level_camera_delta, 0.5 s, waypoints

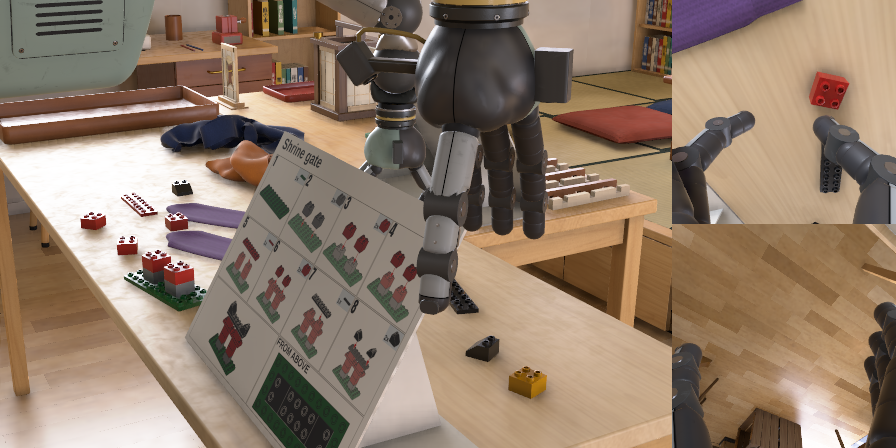R 88 222 602, 1 100 0, 42 0 91, 126, tips 0 -75 145, 23 74 147, 0 74 147, -23 74 147. L 85 475 1412, -1 100 -2, 100 1 3, 45, tips 0 32 145, 23 -102 130, 0 -30 147, -23 -102 129. Base. Camera 1336, 0 32 95, 100 1 0

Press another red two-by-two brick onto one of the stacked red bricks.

R500500500500500500500 L549507517501516498500t500500500i500499499m500500500r500500500 B500500500
